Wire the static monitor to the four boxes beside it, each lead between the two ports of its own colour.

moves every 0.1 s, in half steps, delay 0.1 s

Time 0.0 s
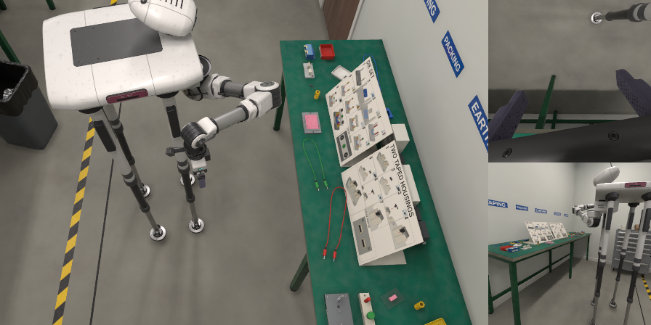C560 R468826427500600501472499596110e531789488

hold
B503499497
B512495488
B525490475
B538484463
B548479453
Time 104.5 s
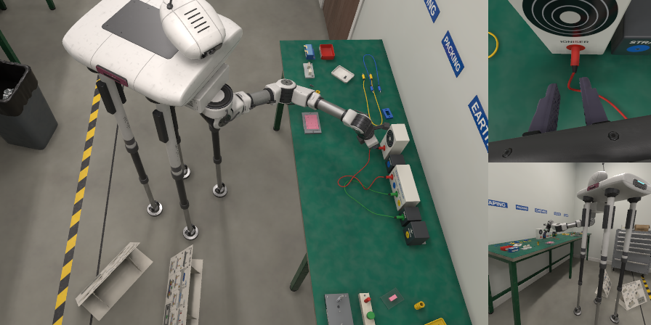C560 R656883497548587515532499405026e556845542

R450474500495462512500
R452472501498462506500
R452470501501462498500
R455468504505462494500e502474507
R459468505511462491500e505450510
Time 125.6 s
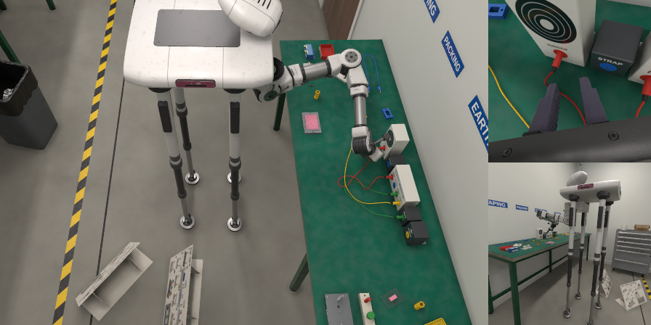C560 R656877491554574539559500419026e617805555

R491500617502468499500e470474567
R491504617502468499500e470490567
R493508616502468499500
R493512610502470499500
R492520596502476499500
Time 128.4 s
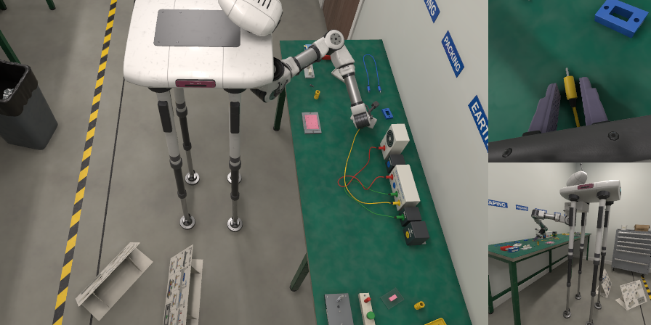C560 R659898545536572559586500449026e604811582

hold
hold
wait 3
R499490498
R497476492500502500500
R490454482500508500500
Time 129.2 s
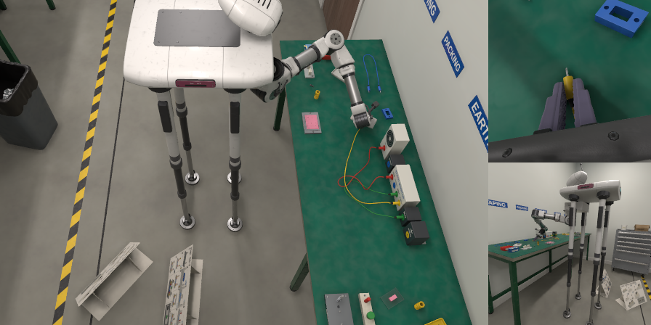C560 R659897545536572559586500449011e604811582

R482436470500514500500
R472424455500520500500
R465420440500526500500
R457422430501530502500
R455428422501532502500
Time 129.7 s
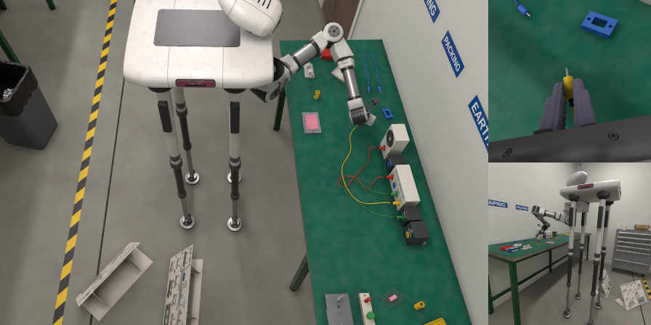C560 R654881536544572554578499437011e602800582

R454438414500532500500
R456448407500532500500e511462463
R459458398500532500500
R464464392500532500500
R469472388500532500500
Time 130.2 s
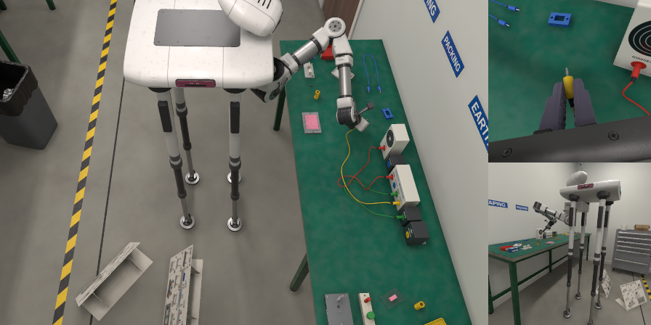C560 R642865512558572538555500417011e604789572

R471474387500532500500
R472476385500532500500
R471476383500532500500
R475482382500532500500
R477484381500532500500
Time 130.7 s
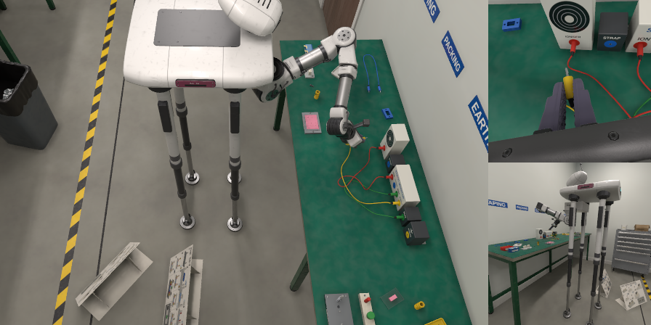C560 R634859483567572521530500405011e612788553

R483488381500532500500
R487492380498530501500
R494500382498524501500
R498506382498518501500
R505512382
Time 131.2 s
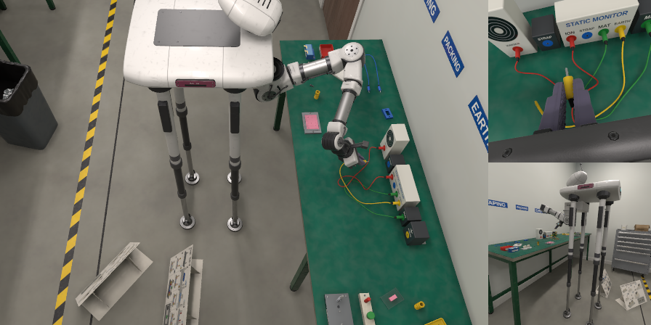C560 R631857453569572504506500400011e617790531

R508516386500504500500
R512520386
R517524389
R522528389
R527530392
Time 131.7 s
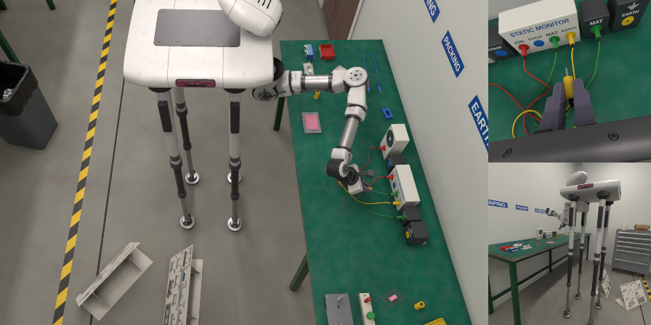C560 R634862424569572503504501400011e616798505

R533536398
R541544408
R554554421
R566560433
R578566449
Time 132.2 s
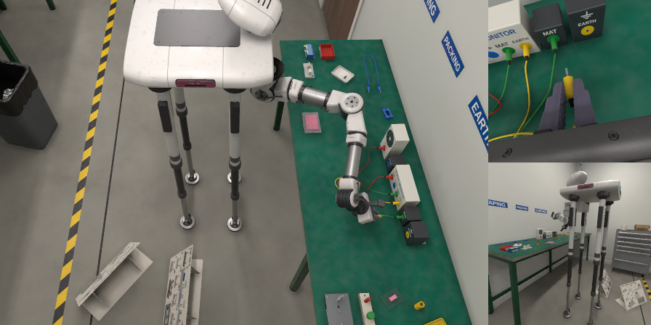C560 R642872402569572503503501400011e612808488

R582568462
R580562473
R570552483
R554536492497500499500
R538524500
